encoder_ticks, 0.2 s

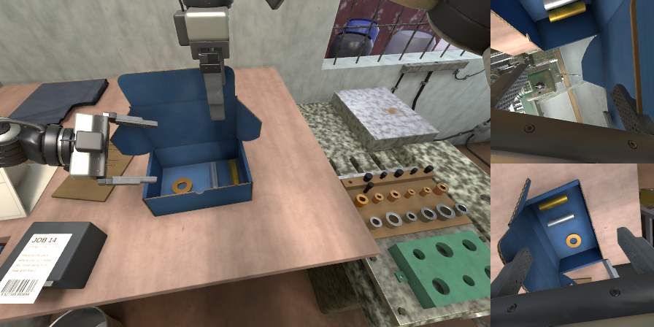R joints 108 2 -87 71 -72 101 -22, 435 44 291, -4 -1 -100, -100 -6 4, 107. L joints 75 82 -93 115 -30 35 -114, 410 193 175, 30 -86 -40, 87 7 49, 105. Torso joints 450. Base. Head 0 49. Camera 117 -1 470, 66 0 -75, 0 -100 0
3275,2075,1063,2861,1227,3194,1797,107,2900,2982,995,3362,1705,2446,746,105,450,0,0,2048,2048,2602

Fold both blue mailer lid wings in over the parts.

3264,2068,1060,2846,1232,3198,1777,107,2898,2981,996,3358,1709,2449,740,105,449,0,0,2048,2048,2602
